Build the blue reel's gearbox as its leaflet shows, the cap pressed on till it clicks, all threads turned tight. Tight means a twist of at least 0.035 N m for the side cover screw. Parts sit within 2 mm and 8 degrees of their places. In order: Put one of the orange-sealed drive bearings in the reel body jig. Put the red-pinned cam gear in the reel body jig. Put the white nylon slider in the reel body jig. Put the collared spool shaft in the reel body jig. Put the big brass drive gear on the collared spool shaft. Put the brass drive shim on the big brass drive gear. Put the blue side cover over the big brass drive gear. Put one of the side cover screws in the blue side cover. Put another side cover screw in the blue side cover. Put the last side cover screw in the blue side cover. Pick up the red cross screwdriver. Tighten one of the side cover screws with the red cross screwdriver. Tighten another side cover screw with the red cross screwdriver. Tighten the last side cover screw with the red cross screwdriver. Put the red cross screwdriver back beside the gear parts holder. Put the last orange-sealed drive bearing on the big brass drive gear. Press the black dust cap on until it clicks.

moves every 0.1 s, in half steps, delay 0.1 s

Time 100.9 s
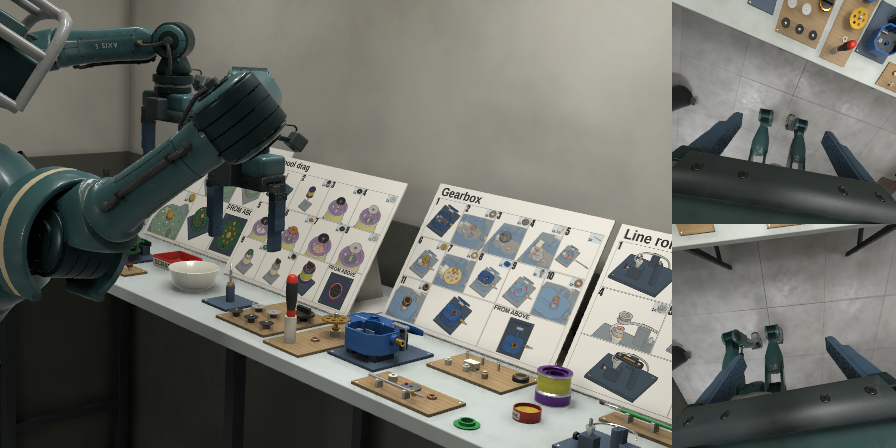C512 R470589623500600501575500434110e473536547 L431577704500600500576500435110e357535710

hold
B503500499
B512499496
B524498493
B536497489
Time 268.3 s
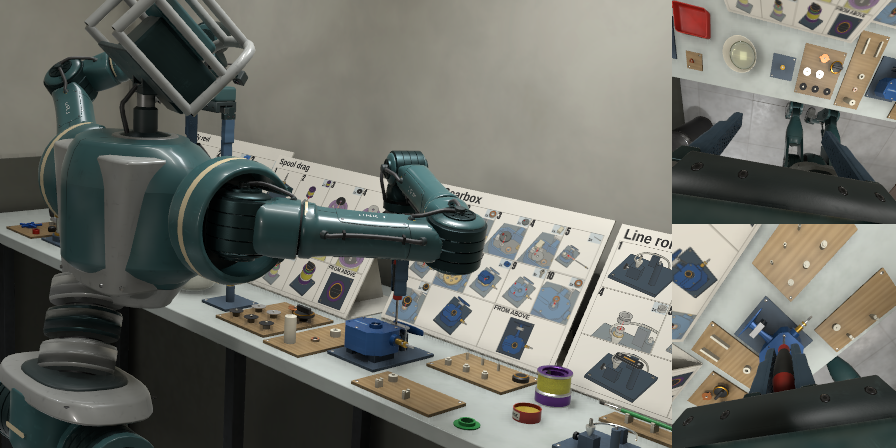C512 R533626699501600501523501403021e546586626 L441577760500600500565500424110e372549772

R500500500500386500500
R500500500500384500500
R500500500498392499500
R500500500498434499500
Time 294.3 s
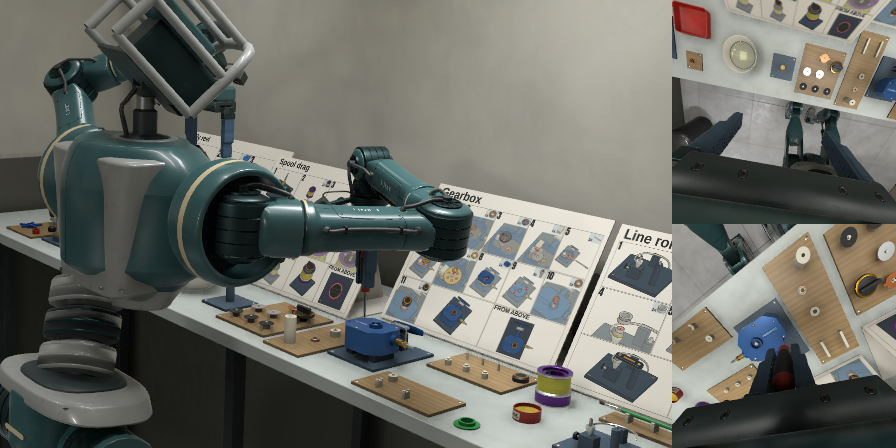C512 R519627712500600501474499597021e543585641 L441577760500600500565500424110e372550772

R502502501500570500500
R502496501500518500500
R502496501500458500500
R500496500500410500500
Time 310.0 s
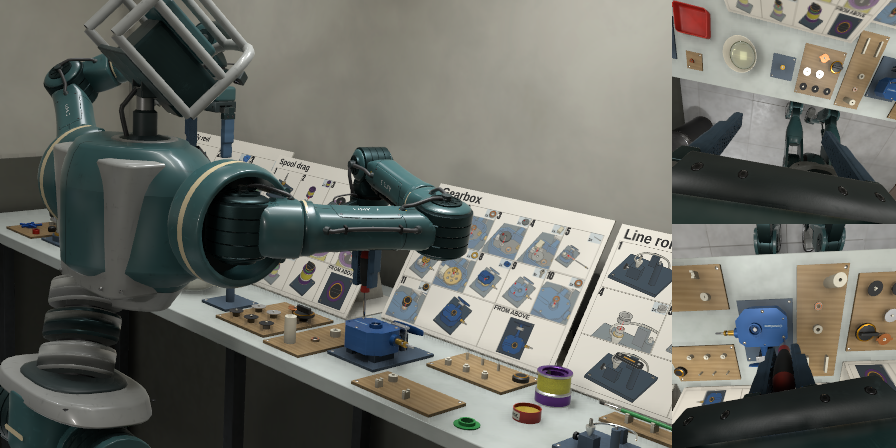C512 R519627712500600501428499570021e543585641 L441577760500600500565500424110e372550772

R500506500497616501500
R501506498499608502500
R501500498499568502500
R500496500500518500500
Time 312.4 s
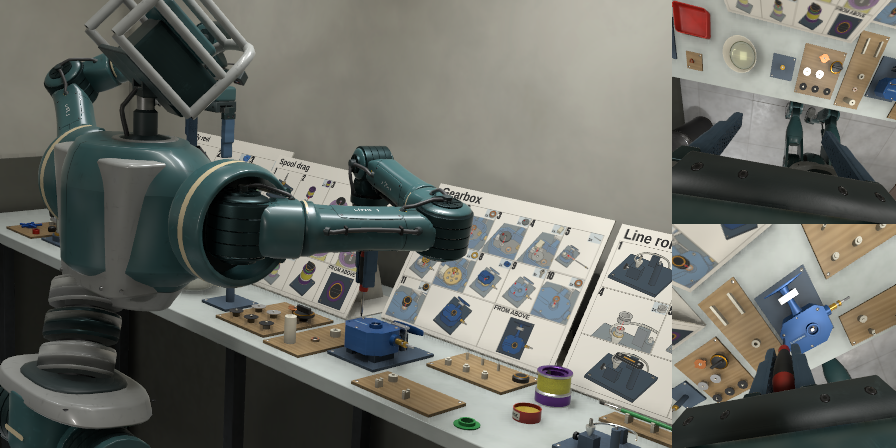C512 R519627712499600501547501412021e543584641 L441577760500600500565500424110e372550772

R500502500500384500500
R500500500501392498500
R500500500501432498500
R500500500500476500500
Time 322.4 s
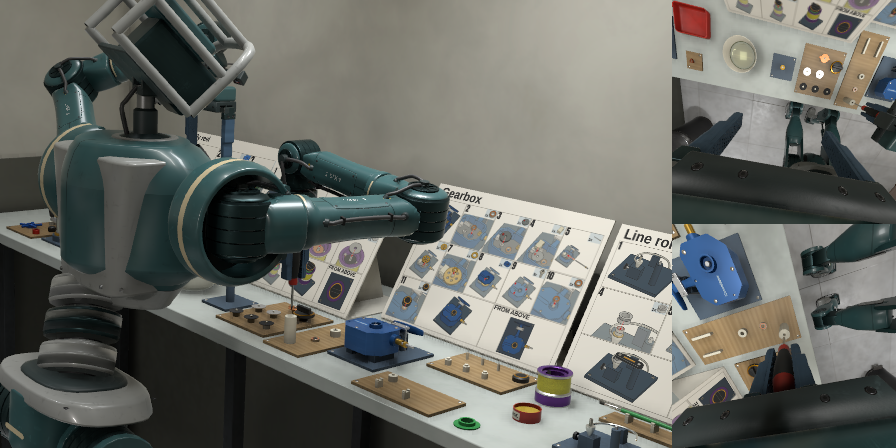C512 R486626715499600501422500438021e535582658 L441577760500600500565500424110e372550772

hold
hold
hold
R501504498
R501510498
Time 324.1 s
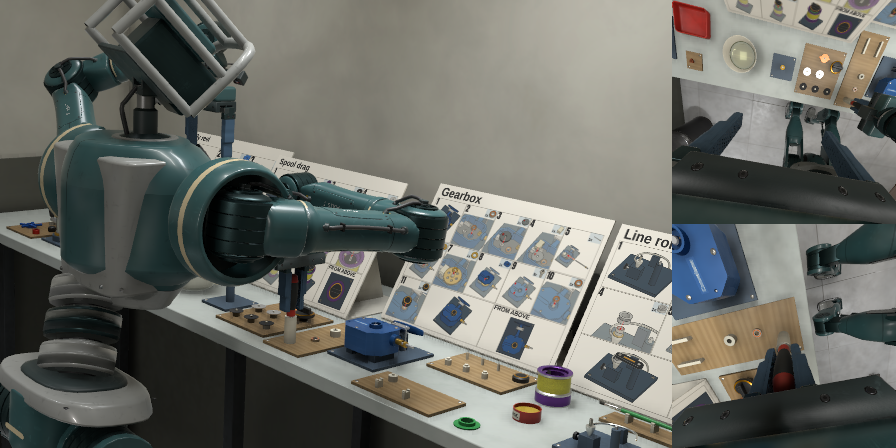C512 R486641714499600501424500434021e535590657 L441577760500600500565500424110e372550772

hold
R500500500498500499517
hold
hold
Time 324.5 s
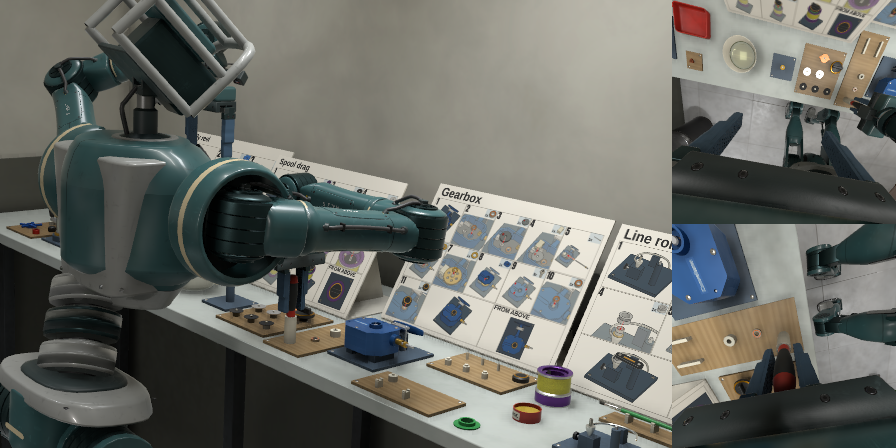C512 R486641714499600500424499435031e535590657 L441577760500600500565500424110e372550772

hold
hold
hold
R500484500
R500464500
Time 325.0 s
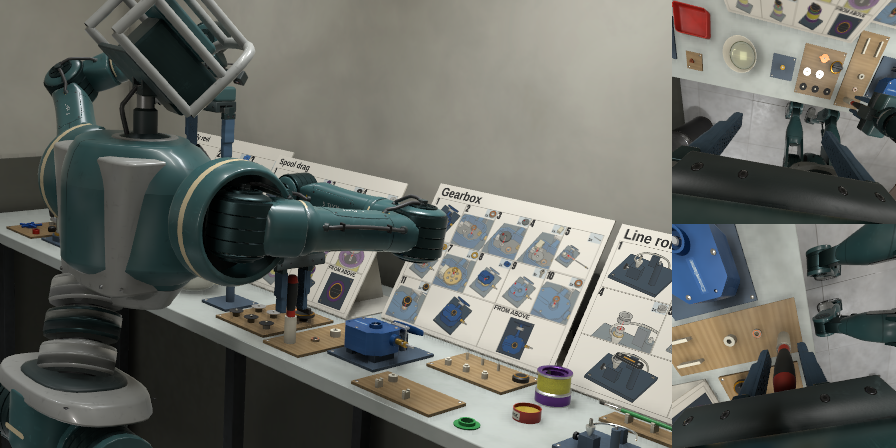C512 R486641714499600500424499434038e535590658 L441577760500600500565500424110e372550772

R500442500
R502430501501496498491
R507430503501476498500
R517442506500454500500
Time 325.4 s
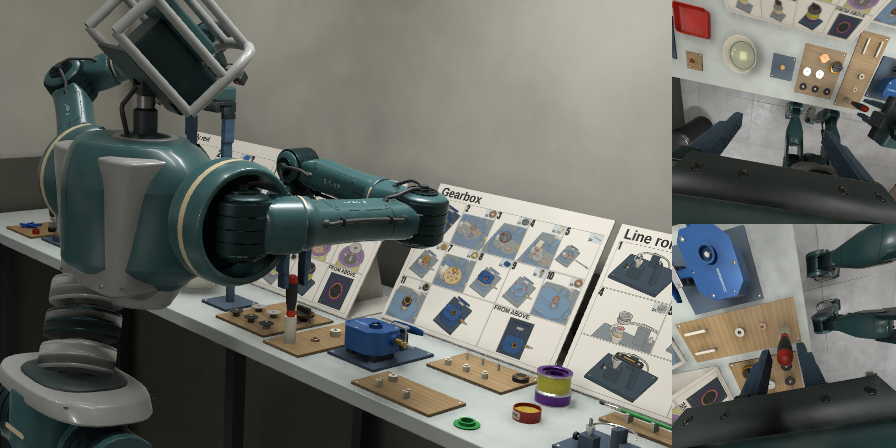C512 R486629714500600501425500434035e535584658 L441577760500600500565500424110e372550772

R531468510500446500500
R540494515498444499500
R541526516498438499500
R535554515500434500500
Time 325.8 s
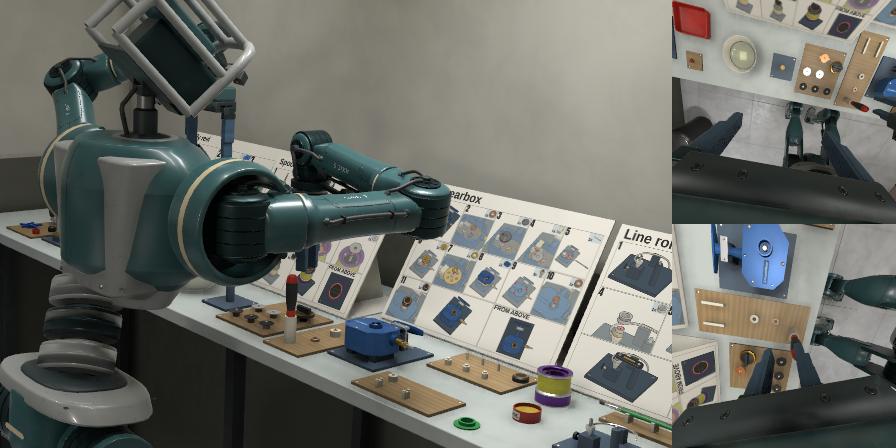C512 R493622717500600500460500408029e536580657 L441577760500600500565500424110e372550772

R522576509500448500500
R510584503500468500500
R502578501500484500500
R500564500
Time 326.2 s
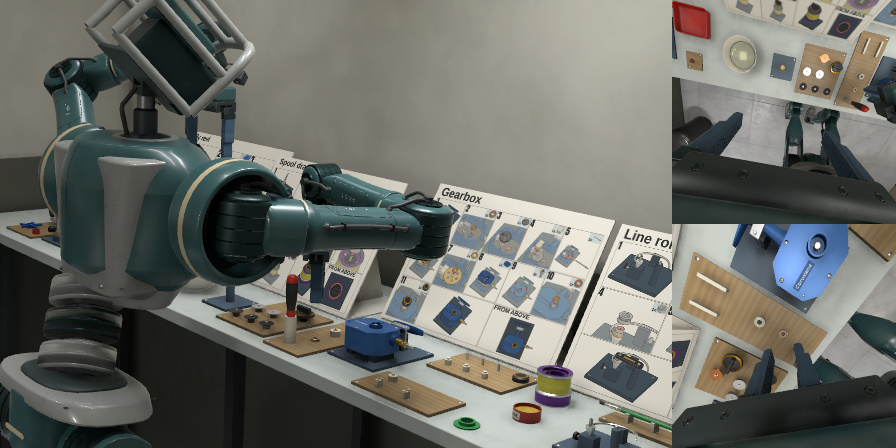C512 R497639718500600500492500400029e537588655 L441577760500600500565500424110e372550772

R500548500
R500534500
R500522500
R500514500
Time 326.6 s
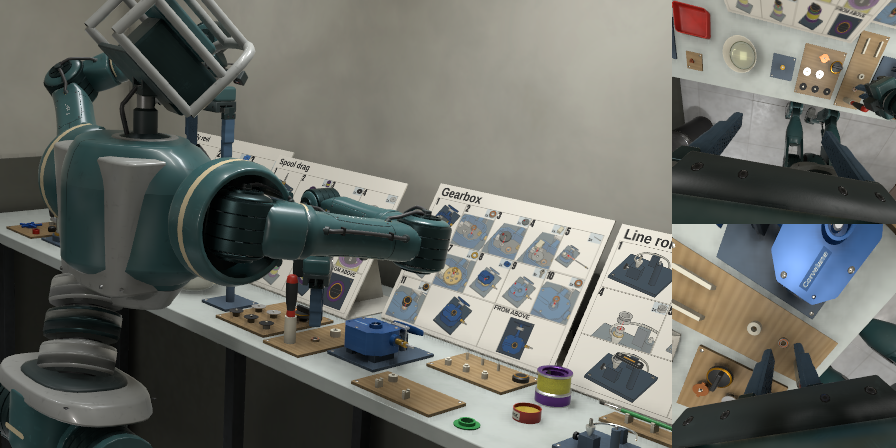C512 R497648718500600500493500400029e536594654 L441577760500600500565500424110e372550772

R500508500
hold
hold
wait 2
R500506500
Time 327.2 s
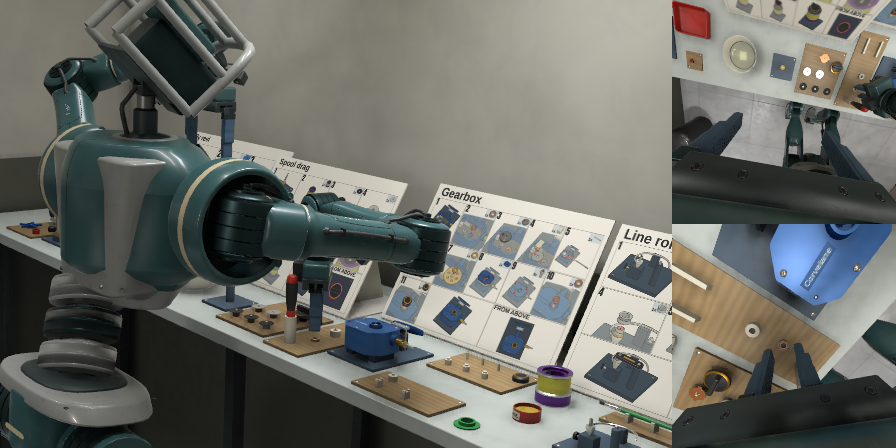C512 R497650718500600500493500400029e536595654 L441577760500600500565500424110e372550772

R502514501502500501500
R502520501
R502522501
R500518500
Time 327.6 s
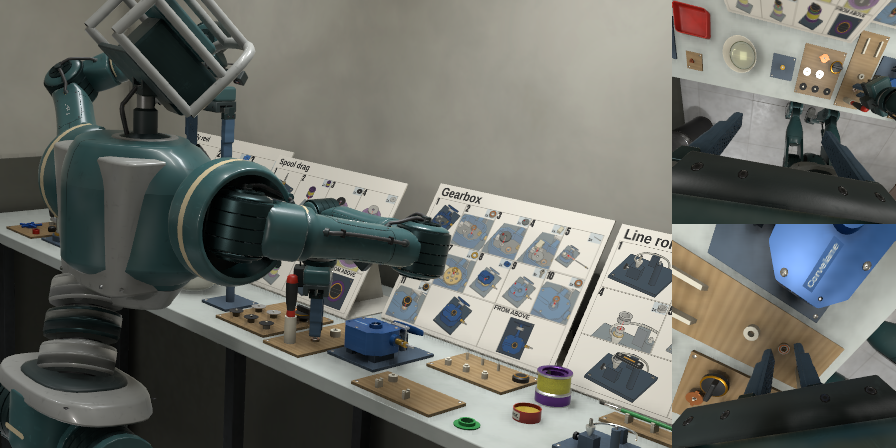C512 R498653718500600501493501400029e536596654 L441577760500600500565500424110e372550772

R500512500
R500506500
hold
hold
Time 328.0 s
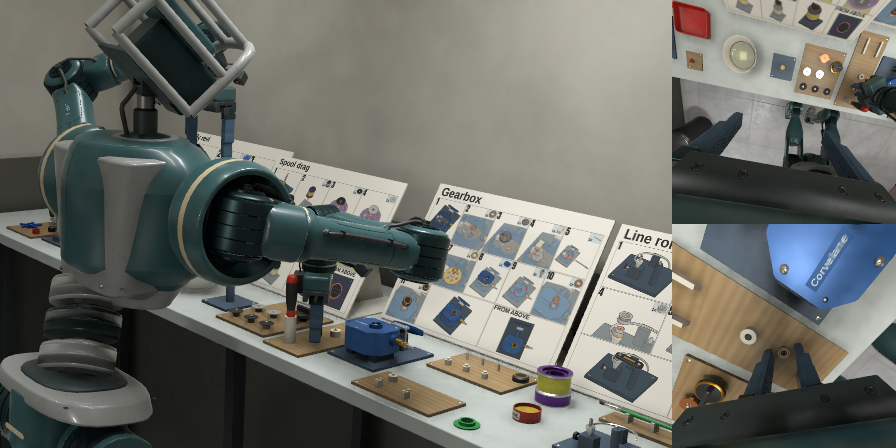C512 R498655718500600501493501400029e536597654 L441577760500600500565500424110e372550772

R500500500500500500481
hold
hold
hold
hold
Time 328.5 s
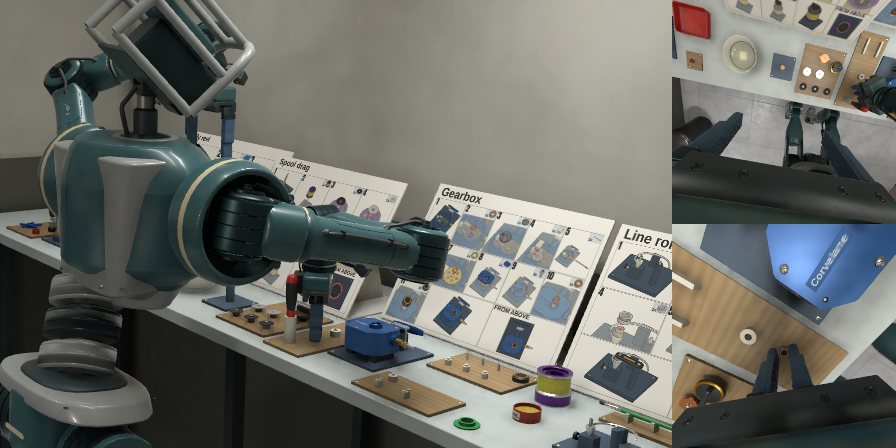C512 R498655718500600501493501400016e536597654 L441577760500600500565500424110e372550772

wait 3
R500486500
R501470498500502500500
R507460495500510500500
R513458491500518500500
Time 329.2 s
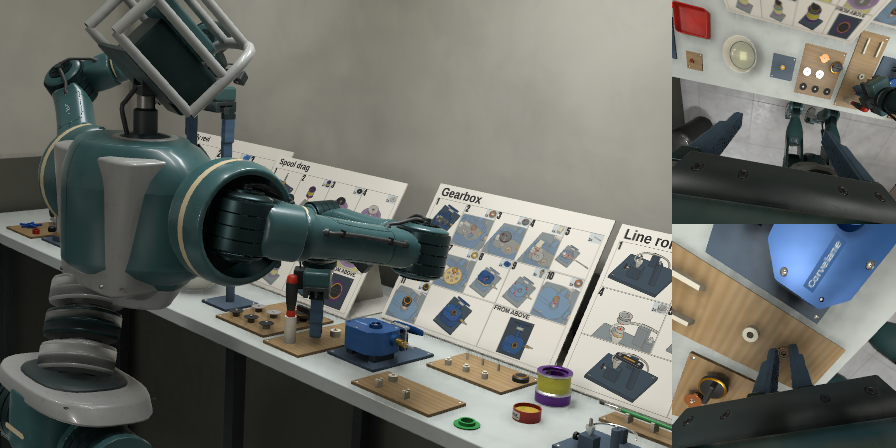C512 R498652718500600501493501400016e536596654 L441577760500600500565500424110e372550772

R524460483500526500500
R534466476500532500500
R538472472500532500500
R540476473500532500500
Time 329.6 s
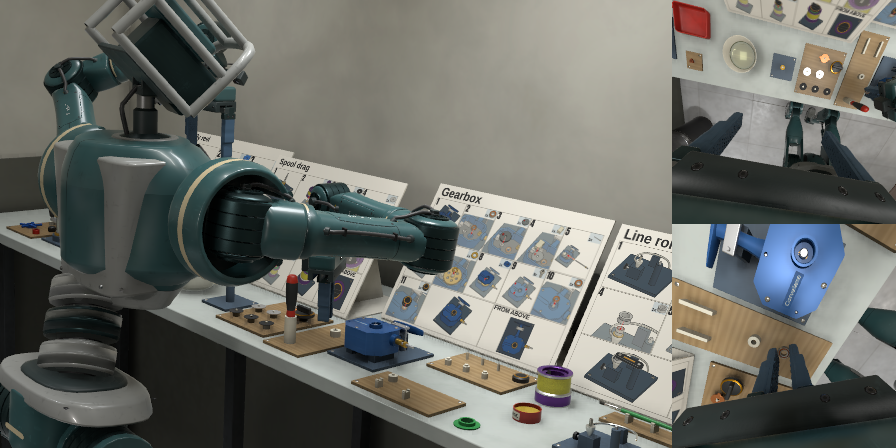C512 R503644715500600501474501403016e539592649 L441577760500600500565500424110e372550772

R540478473500534500500
R543480472498534499500
R541482471500532500500
R541484471500532500500
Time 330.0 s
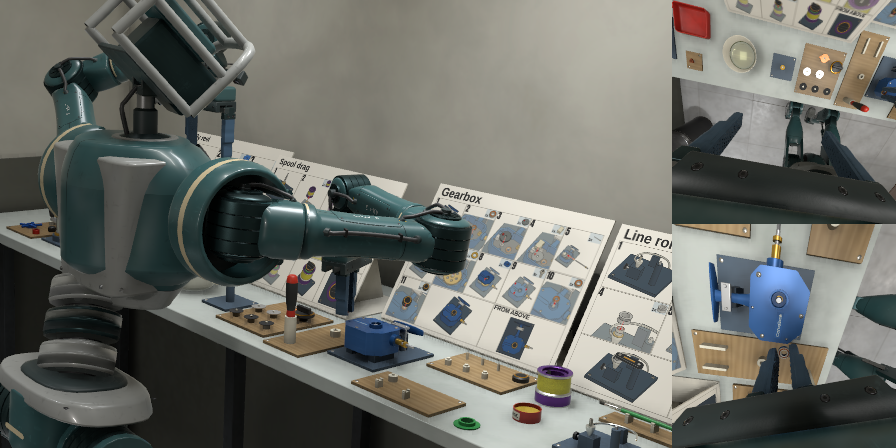C512 R511639708500600501451501413016e543590640 L441577760500600500565500424110e372550772

R543488470500532500500
R540492473500530500500
R531498477500524500500
R524504483498518499500
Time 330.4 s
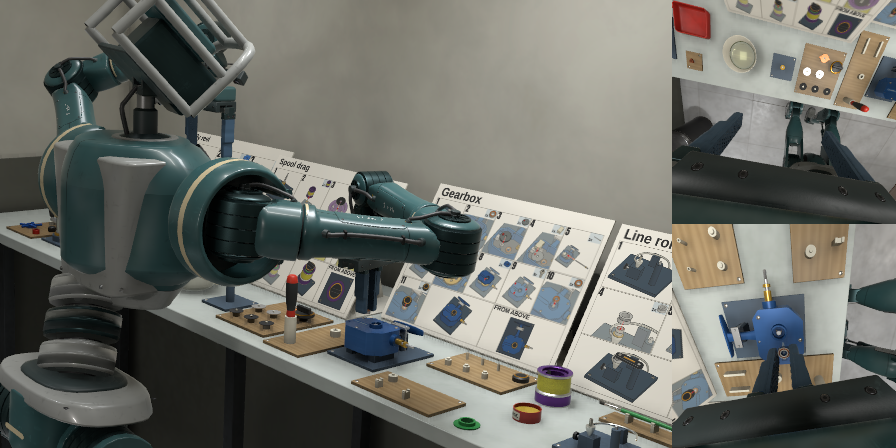C512 R520636702500600502432501427016e545589631 L441577760500600500565500424110e372550772

R516508490498512499500
R506510496500508500500
hold
R500502500
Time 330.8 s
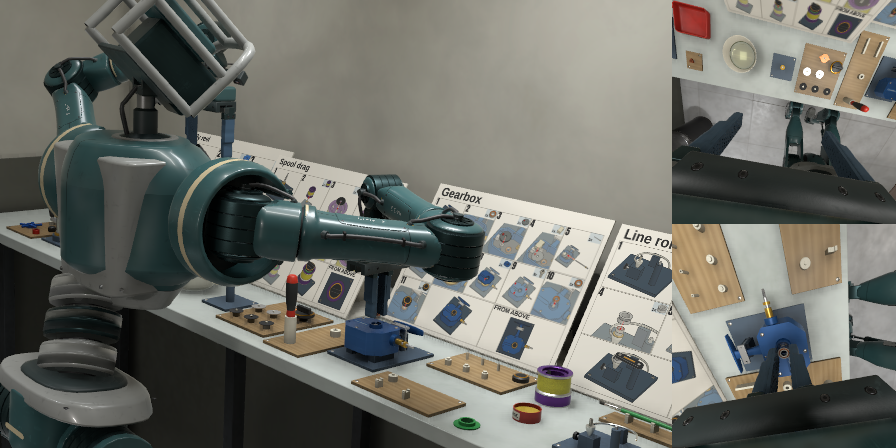C512 R524637699501600501425501434016e545589628 L441577760500600500565500424110e372550772

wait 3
R500502500
R502506501
R503508499
R500508500499500502500
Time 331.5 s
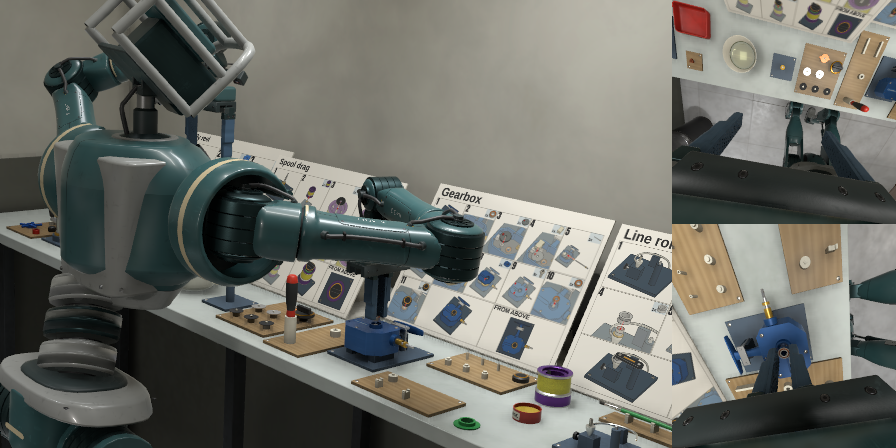C512 R524638700501600501425501434016e545590627 L441577760500600500565500424110e372550772

R500508500
R500508500
R500506500
hold
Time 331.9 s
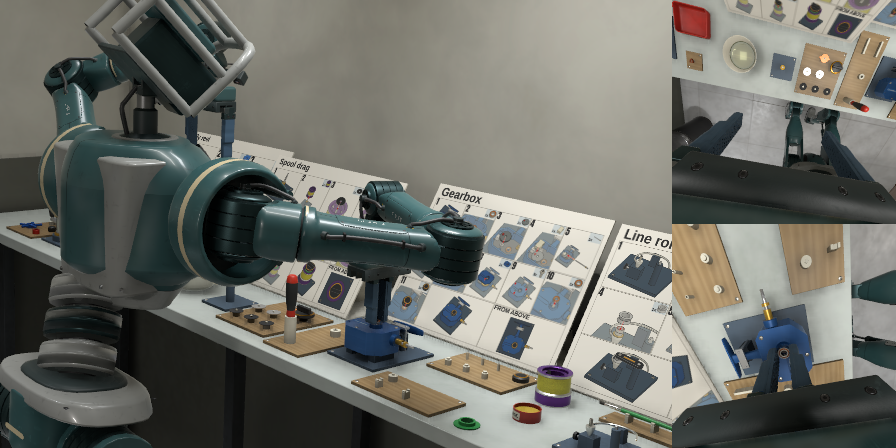C512 R524640699500600501425500434016e545590627 L441577760500600500565500424110e372550772

hold
hold
R500500500500500500510
R500500500500500500508
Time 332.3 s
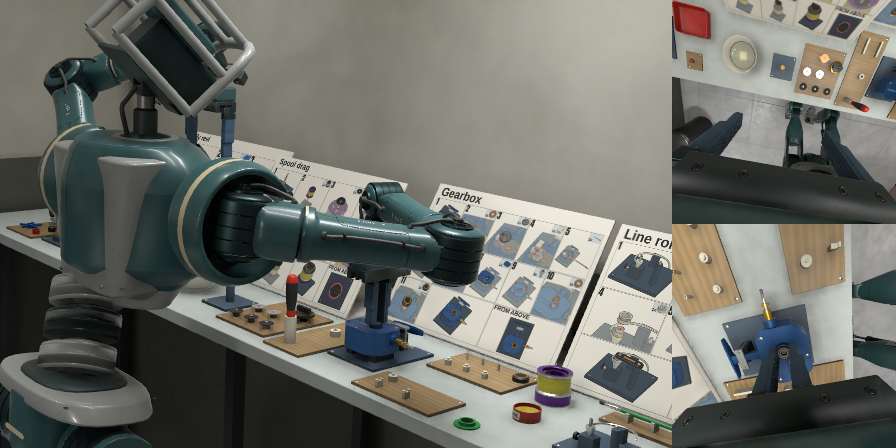C512 R524640699500600501424500434017e545591627 L441577760500600500565500424110e372550772

hold
hold
hold
hold
R503486499500498500518
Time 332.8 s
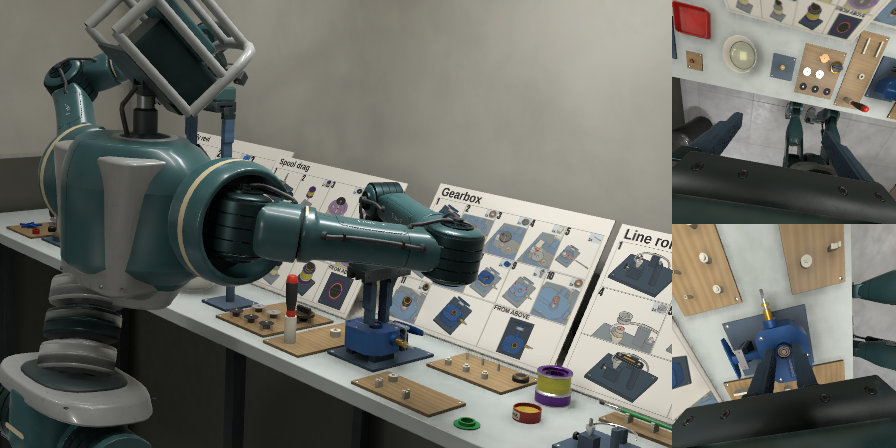C512 R524640699500600501425500434024e545591627 L441577760500600500565500424110e372550772

R508472497500492500500
R527468491500484500500
R548474483500476500500
R564484478500470500500
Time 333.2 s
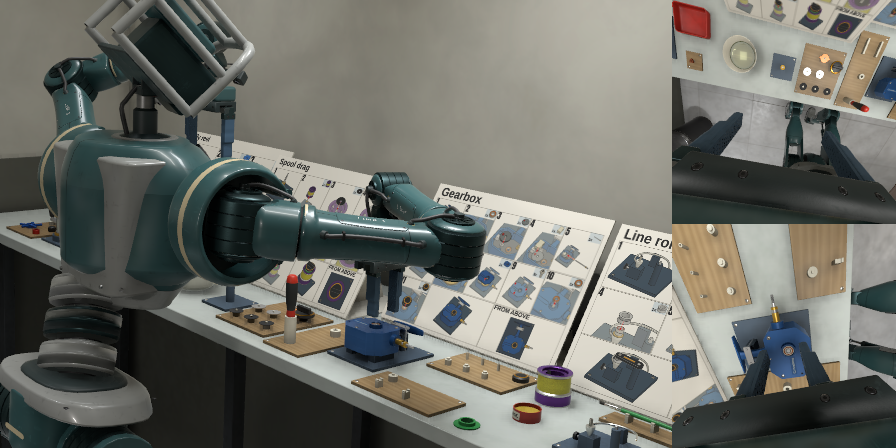C512 R528635698500600501430500428042e546588626 L441577760500600500565500424110e372550772

R572492475501468498500
R575500474501466498500
R577504473500466500500
R575508474498466499500
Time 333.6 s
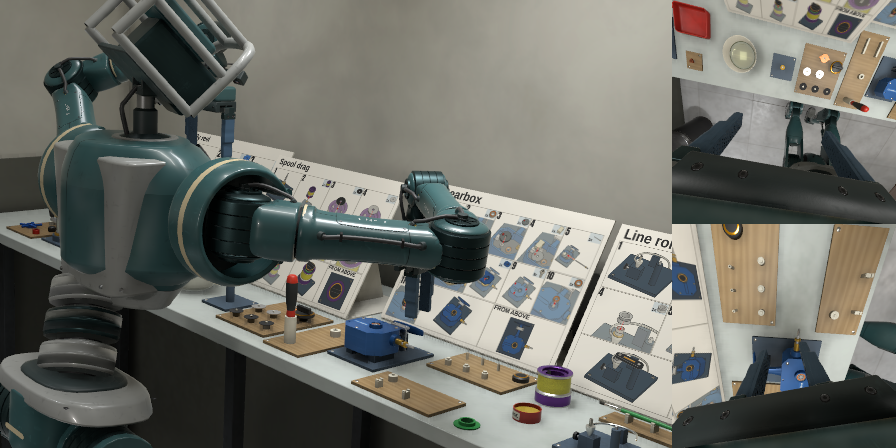C512 R544634692500600501450501413042e546587618 L441577760500600500565500424110e372550772

R575510474498466499500
R575512474500466500500
R575514474501466498500
R572516475501466498500
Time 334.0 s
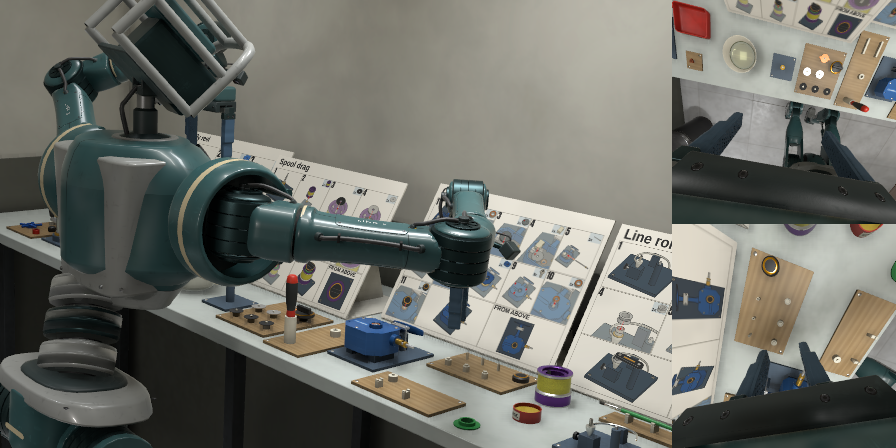C512 R560636686500600501473501404042e546587613 L441577760500600500565500424110e372550772

R572520475500466500500
R571524477498466499500
R567526477499466497500
R556528481501470498500
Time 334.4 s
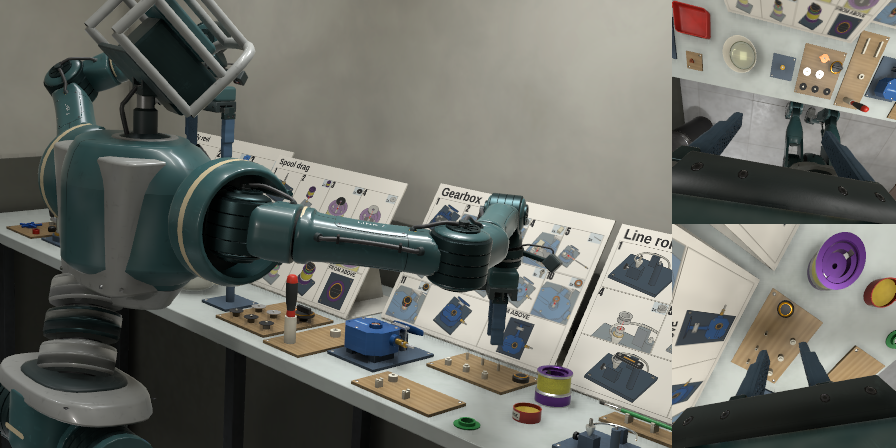C512 R576641680500600500499500400042e546588611 L441577760500600500565500424110e372550772

R545526484500476500500
R531524491500482500500
R518520495501488498500
R509516495499492497500
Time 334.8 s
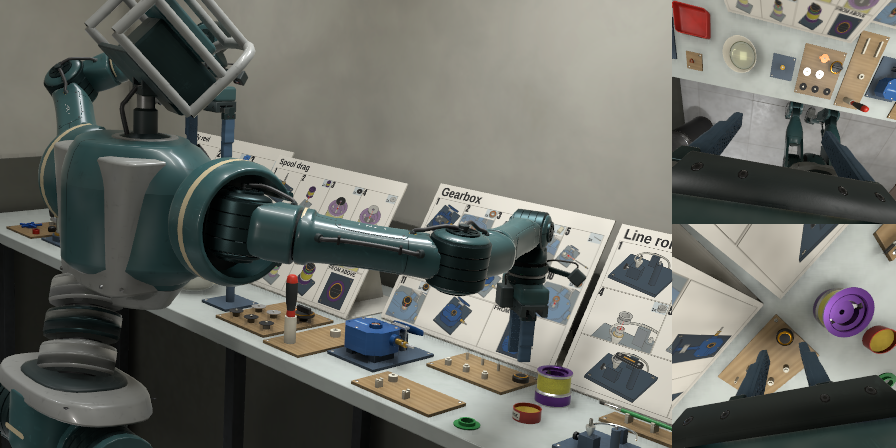C512 R584646677500600501515501401042e546590612 L441577760500600500565500424110e372550772

R506512496500494500500
R503508499
hold
hold
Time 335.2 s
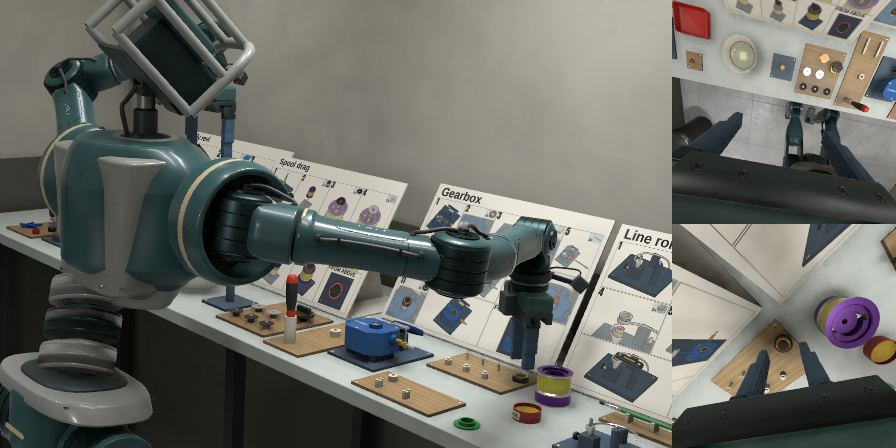C512 R585649677500600501519501402042e546591612 L441577760500600500565500424110e372550772

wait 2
R502508501
R502518501499500497500
R500526500
R500526500e499504502
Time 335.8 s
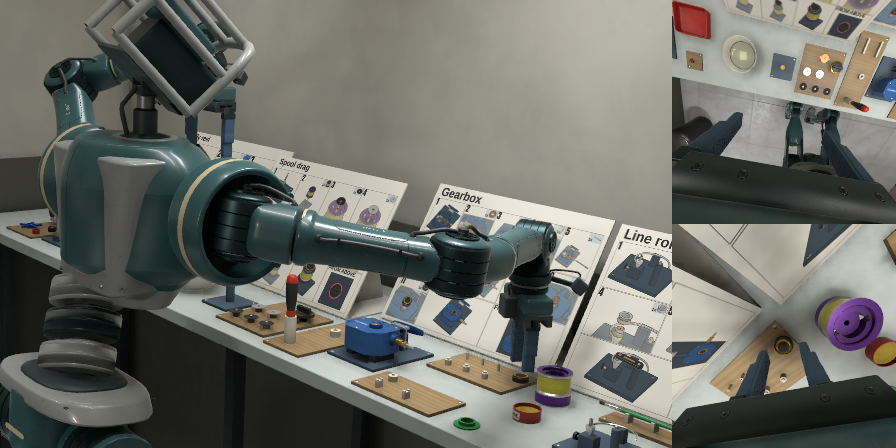C512 R585650677501600500519500402042e546592613 L441577760500600500565500424110e372550772

R500522500e502498505
R500514500e501502503
R500506500
R500502500
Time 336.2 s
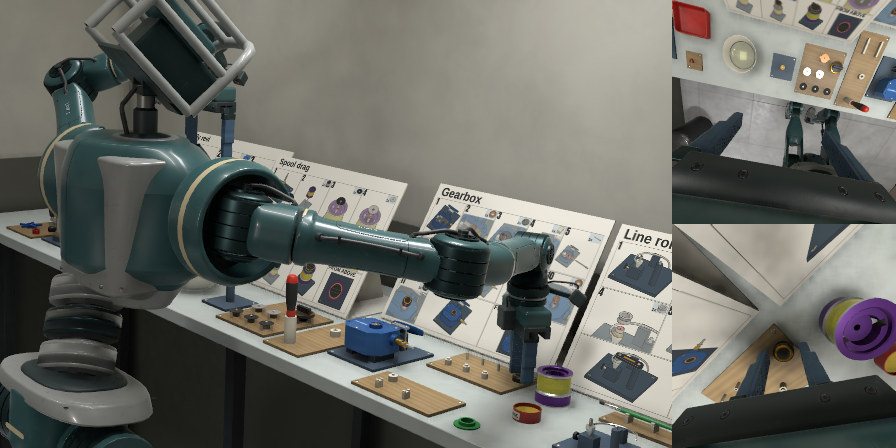C512 R585655677501600500519500402042e545592613 L441578760500600500565500424110e372550772

hold
R500500500500500500478
hold
R500500500
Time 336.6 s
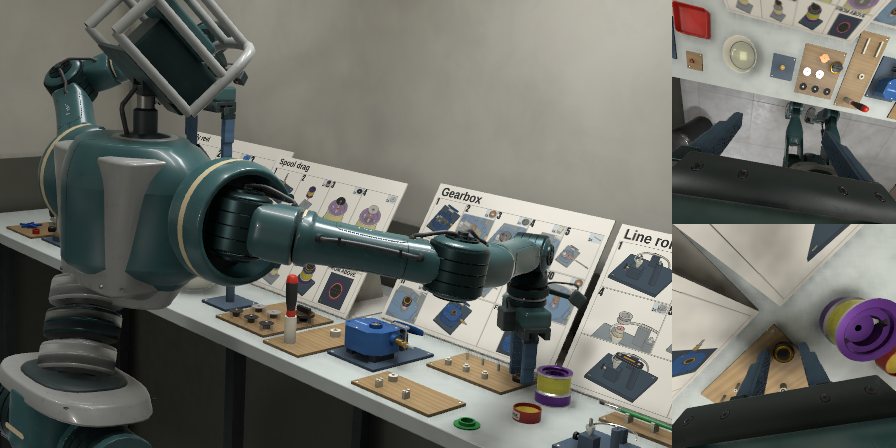C512 R585655677501600500519500402036e545593613 L441577760500600500565500424110e372550772

hold
hold
hold
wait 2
R500484500
